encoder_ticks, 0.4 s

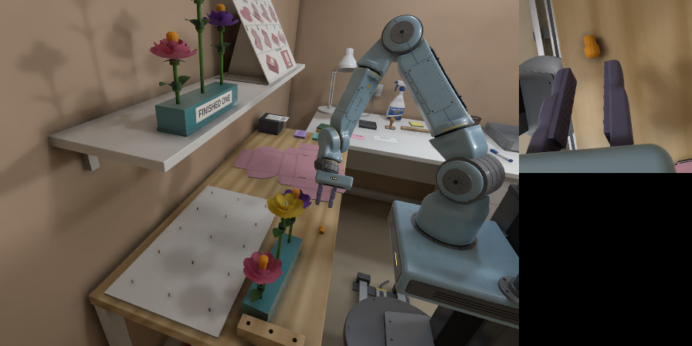R joints 41 40 38 135 39 32 27, 410 65 74, 0 69 -72, 100 1 0, 25. Torso joints 481. Base. Camera 390 753 535, 25 -83 -50, -95 -32 6
2517,2502,2477,3585,2497,2411,2356,25,481,0,0,2048

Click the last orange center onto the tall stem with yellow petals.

2504,2589,2472,3581,2497,2363,2310,25,481,0,0,2048
